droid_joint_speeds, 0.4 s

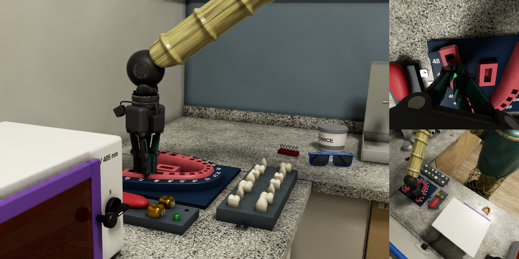R joints 121 7 30 79 -38 -53 34, 877 -56 60, 1 0 -100, 2 -100 0, 8. Torso joints 667. Base. Camera 117 578 380, 67 -71 -23, -72 -69 2

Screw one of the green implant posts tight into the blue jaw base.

[0.11, -0.27, -0.38, -0.02, 0.57, 0.11, 1.68, 0.95, -0.002, 0.000, 0.000, 0.000]
